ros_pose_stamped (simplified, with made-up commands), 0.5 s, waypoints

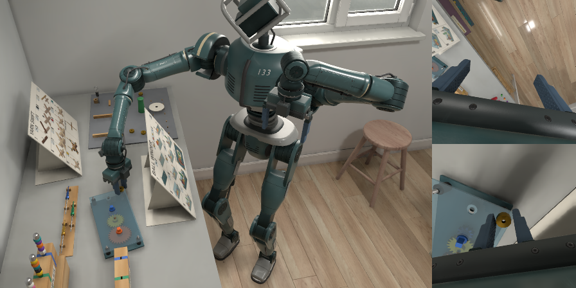R 535 -295 834, 0 0 -100, -99 -10 0, 30. L 358 260 1248, 0 0 -100, -4 100 0, 110. Base. Camera 1227 604 1932, -65 -43 -63, -57 82 2
right_pose: {position: {x: 0.5349, y: -0.2947, z: 0.8340}, orientation: {x: 0.743, y: -0.670, z: 0.001, w: 0.002}}
right_gripper: {position: 0.0295}
left_pose: {position: {x: 0.3582, y: 0.2601, z: 1.2483}, orientation: {x: -0.020, y: 1.000, z: 0.001, w: 0.000}}
left_gripper: {position: 0.1100}
base: {forward: 0.0000, left: 0.0000, turn_left: 0.000}

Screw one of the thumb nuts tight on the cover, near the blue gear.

right_pose: {position: {x: 0.5345, y: -0.2935, z: 0.8329}, orientation: {x: 0.986, y: -0.166, z: 0.000, w: 0.000}}
left_pose: {position: {x: 0.3583, y: 0.2601, z: 1.2483}, orientation: {x: -0.020, y: 1.000, z: 0.001, w: 0.000}}
base: {forward: 0.0001, left: 0.0001, turn_left: 0.000}
